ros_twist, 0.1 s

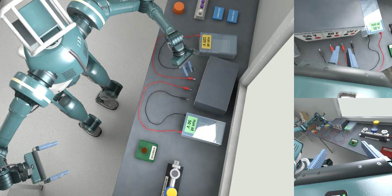R 321 -383 1210, 51 76 -41, 82 -58 -6, 110. L 562 282 983, 53 -21 -83, -22 -97 10, 24. Base. Camera 703 -317 2374, -17 26 -95, 87 50 -2

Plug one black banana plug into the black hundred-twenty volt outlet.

right_twist: {linear: {x: 0.000, y: 0.000, z: 0.000}, angular: {x: 0.00, y: 0.00, z: 0.00}}
right_gripper: {position: 0.110}
left_twist: {linear: {x: -0.027, y: 0.101, z: -0.077}, angular: {x: 0.09, y: 0.15, z: 0.72}}
left_gripper: {position: 0.024}
cmd_vel: {linear: {x: 0.000, y: 0.000}, angular: {z: 0.00}}
